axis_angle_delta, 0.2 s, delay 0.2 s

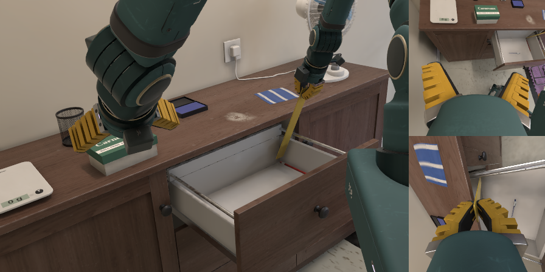R 222 -699 304, 23 -40 -89, -61 65 -45, 1. L 519 10 499, 36 -65 -67, -86 -51 3, 87. Camera 308 532 734, 17 -89 -42, -99 -15 -8

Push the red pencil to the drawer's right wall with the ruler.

right position: -0.1 0.2 -0.2; rotation: -0.36 -0.17 0.92 2.5; gripper: 0.0
left position: 0.0 0.0 0.0; gripper: 8.7
